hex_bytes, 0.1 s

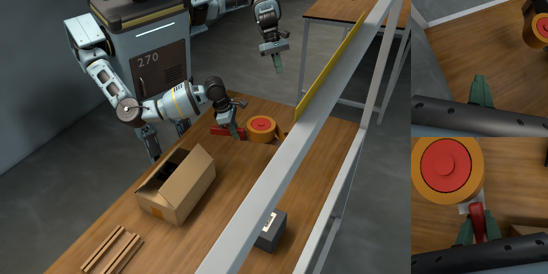R 38 811 960, 32 95 -7, -22 0 -97, 22. L 240 714 1232, 17 87 -47, -94 0 -33, 0. Base. Camera 967, -6 65 76, 100 10 0

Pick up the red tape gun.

838801761800800800FFA800800800800800800FF1800800800
